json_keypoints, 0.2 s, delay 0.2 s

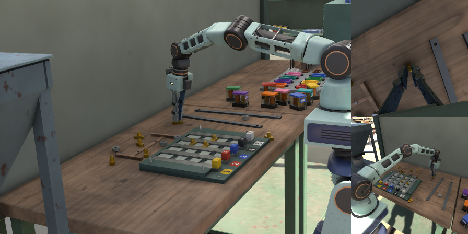R 736 -196 917, 15 -4 -99, -20 -98 0, 12. Base. Camera -335 1634 1539, 49 -83 -28, -87 -49 -6
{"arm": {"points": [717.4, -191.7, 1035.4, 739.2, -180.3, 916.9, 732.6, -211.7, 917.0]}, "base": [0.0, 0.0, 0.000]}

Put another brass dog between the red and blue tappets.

{"arm": {"points": [717.3, -191.6, 1045.4, 738.0, -186.2, 926.9, 733.9, -205.7, 927.0]}}
